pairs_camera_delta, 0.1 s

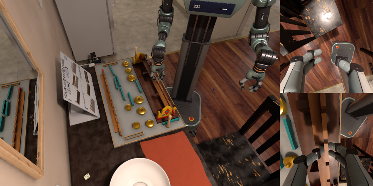R 121 -99 1317, 2 63 78, 95 -24 17, 6, tips 0 -12 145, 12 11 146, -12 12 146. L 629 -27 1097, 4 64 77, -98 -14 16, 23, tips 0 20 146, 12 -19 146, -12 -19 147. Base. Camera 1800, 0 -63 -77

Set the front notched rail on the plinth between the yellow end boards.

R: position x=+0 y=+0 z=+0 grip=+4 thumb thumb_x=+0 thumb_y=-3 thumb_z=+0 index index_x=+0 index_y=+3 index_z=+0 middle middle_x=+0 middle_y=+3 middle_z=+0 | L: position x=+0 y=+0 z=+0 grip=+1 thumb thumb_x=+0 thumb_y=+0 thumb_z=+0 index index_x=+0 index_y=+0 index_z=+0 middle middle_x=+0 middle_y=+0 middle_z=+0 | base forward=+0 left=+0 turn_left=+0.0
